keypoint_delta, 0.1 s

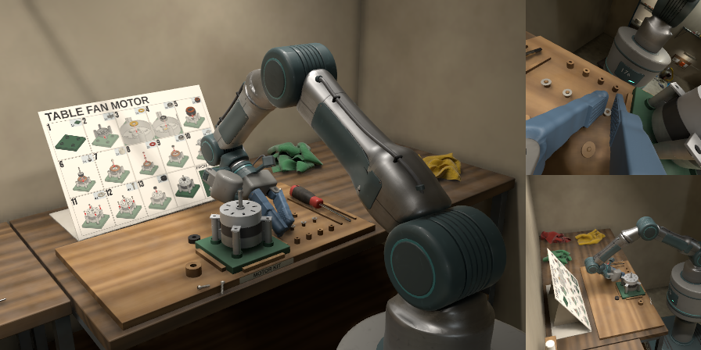R 28 544 1137, 54 53 -66, -70 -15 -69, 10. Base. Camera 579, -1 35 94, 100 2 0

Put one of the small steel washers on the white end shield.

R500482498496500499503501505 B500500500
